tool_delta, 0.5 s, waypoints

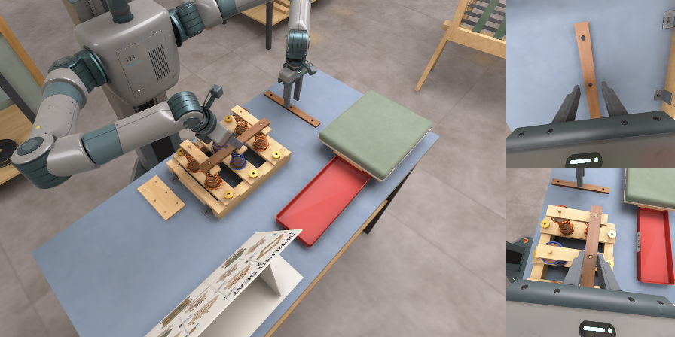R -73 734 623, 37 86 36, 70 0 -71, 29. L 135 866 944, 0 100 0, -70 0 -72, 49. Base. Camera 1771, -2 82 58, 100 2 0

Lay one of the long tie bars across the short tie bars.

R499500502500500500515 L500499513500500500500
